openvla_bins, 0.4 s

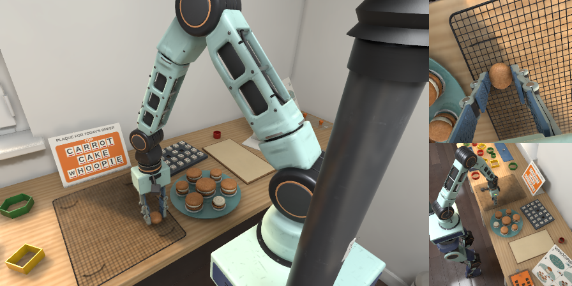R -188 225 801, -4 86 51, -80 27 -53, 39. Base. Camera 647, 3 -86 -50

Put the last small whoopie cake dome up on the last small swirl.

149 97 118 128 135 132 64 128 128 128
